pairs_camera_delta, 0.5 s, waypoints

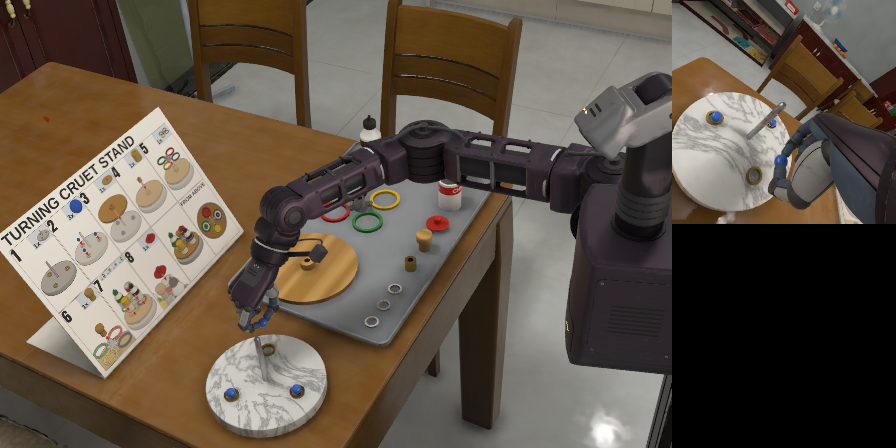R -123 166 1402, 9 76 65, -68 52 -52, 5, tips 14 26 90, 15 50 91, 6 37 56, -8 35 50, -18 34 45. Base. Camera 1901, -9 -76 -65

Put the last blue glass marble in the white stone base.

position x=+3 y=+36 z=+32 grip=-4 thumb thumb_x=+0 thumb_y=+3 thumb_z=-1 index index_x=+0 index_y=-3 index_z=-1 middle middle_x=+0 middle_y=+0 middle_z=+0 ring ring_x=+0 ring_y=-1 ring_z=+1 little little_x=+1 little_y=-1 little_z=+0 | base forward=+0 left=+0 turn_left=+0.0
